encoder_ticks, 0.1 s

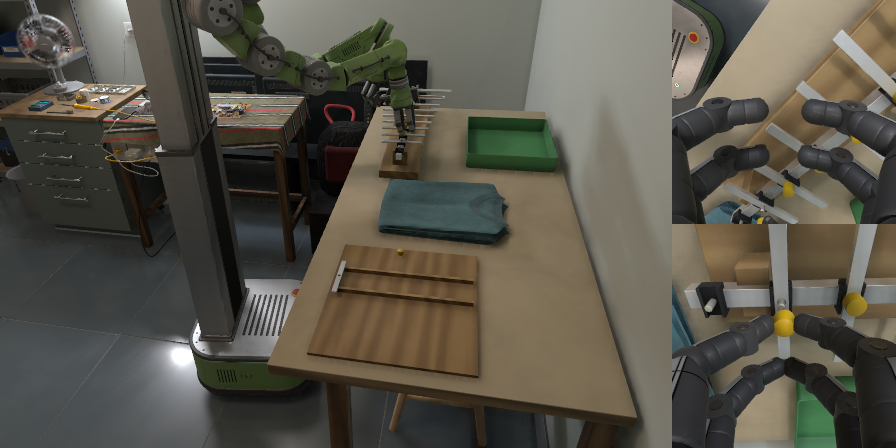R joints -39 41 6 49 138 108 103, 571 153 139, 19 -2 -98, 15 99 0, 11, tips 18 -13 146, 18 14 146, -18 5 145, -18 -6 145. L joints 18 -1 39 77 116 152 -51, 482 328 162, 0 0 -100, 86 51 0, 20, tips 18 18 131, 18 -18 131, -18 -18 130, -18 18 131. Torso joints 816. Base. Camera 469 -1478 827, -8 84 -54, 100 6 -4
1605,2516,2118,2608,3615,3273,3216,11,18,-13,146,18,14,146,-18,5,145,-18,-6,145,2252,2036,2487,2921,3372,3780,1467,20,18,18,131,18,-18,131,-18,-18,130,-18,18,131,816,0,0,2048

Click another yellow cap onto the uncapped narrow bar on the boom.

1606,2510,2112,2610,3621,3259,3223,0,18,-4,143,18,2,142,-18,-6,140,-18,6,140,2252,2036,2487,2921,3371,3780,1468,20,18,18,131,18,-18,130,-18,-18,130,-18,18,131,816,0,0,2048
